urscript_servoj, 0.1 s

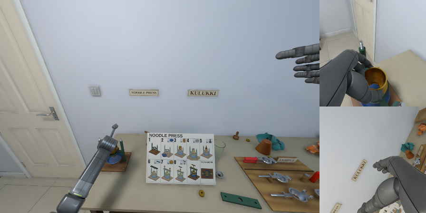R joints 33 131 18 126 -87 58 -30, 354 -299 694, 87 45 -21, 43 -89 -15, 96, tips 15 -12 123, 21 106 124, 4 106 125, -13 107 122, -28 104 102. L joints 37 20 -18 82 -11 -81 102, 636 343 157, 57 -12 -81, -19 -98 1, 33, tips 15 -13 125, 15 -79 125, 6 -45 63, -10 -43 56, -22 -42 51. Torso joints 367. Base. Camera 85 1 695, 91 2 -40, 2 -100 0
servoj([0.5795, 2.2834, 0.3182, 2.1978, -1.5235, 1.0049, -0.5168]) # right
rq_move(0) # right
set_thumb([0.015, -0.012, 0.123]) # right
set_index([0.021, 0.106, 0.124]) # right
set_middle([0.004, 0.106, 0.125]) # right
set_ring([-0.013, 0.107, 0.122]) # right
set_little([-0.028, 0.104, 0.102]) # right
servoj([0.6434, 0.3492, -0.3121, 1.4282, -0.1901, -1.4148, 1.7722]) # left
rq_move(166) # left
set_thumb([0.015, -0.013, 0.125]) # left
set_index([0.015, -0.079, 0.125]) # left
set_middle([0.006, -0.045, 0.063]) # left
set_ring([-0.010, -0.043, 0.056]) # left
set_little([-0.022, -0.042, 0.051]) # left
set_torso([0.367])
set_base([0.000, 0.000, 0.0000])

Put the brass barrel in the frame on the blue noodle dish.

servoj([0.5803, 2.2832, 0.3182, 2.1976, -1.5230, 1.0054, -0.5176]) # right
servoj([0.6321, 0.3472, -0.3152, 1.4119, -0.1964, -1.3910, 1.7847]) # left
rq_move(206) # left
set_thumb([0.017, -0.031, 0.122]) # left
set_index([0.017, -0.060, 0.123]) # left
set_middle([0.006, -0.045, 0.062]) # left
set_little([-0.021, -0.041, 0.052]) # left
set_base([0.000, 0.000, 0.0001])
